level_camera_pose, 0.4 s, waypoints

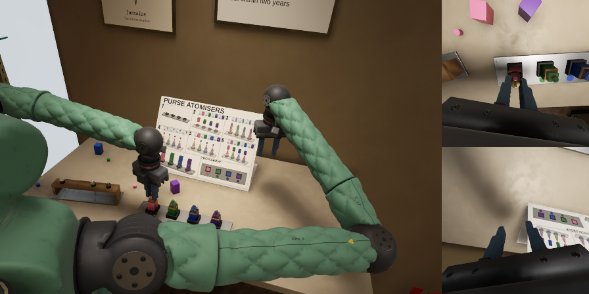R 203 606 915, 0 100 0, -99 0 -16, 40. L -186 706 776, -1 100 0, 85 0 -53, 16. Base. Camera 1638, 3 54 84, 100 -6 0
R551652479500600500401500484040 L454677444499600500585500447016 B500500500

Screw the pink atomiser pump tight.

R551651479 L454677444500600500519500402009
